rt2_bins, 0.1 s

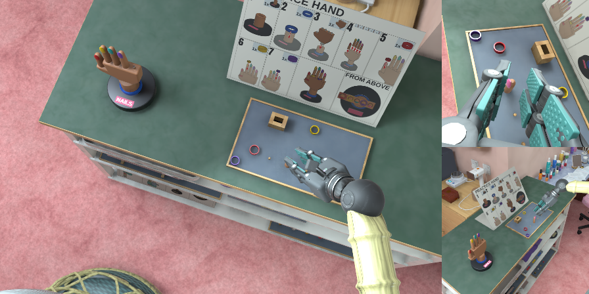R 746 -287 107, 23 64 -73, 95 -32 1, 25. Camera 387 -281 1343, 23 14 -96, 51 -86 0

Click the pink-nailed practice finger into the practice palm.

0 128 128 122 128 128 128 199
